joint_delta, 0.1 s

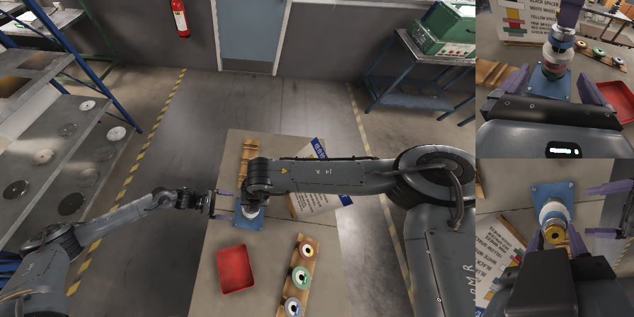R joints 97 10 -115 107 -65 0 -2, 385 -15 212, 0 1 -100, -12 99 1, 50. L joints 18 51 -57 101 -30 21 -154, 377 76 139, 12 -93 -34, -99 -13 0, 94. Torso joints 565. Base. Camera 225 12 861, 48 9 -87, 19 -98 0

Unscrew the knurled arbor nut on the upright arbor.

R478506529493466489786500 L500501501503500499502500 T499 B500500500
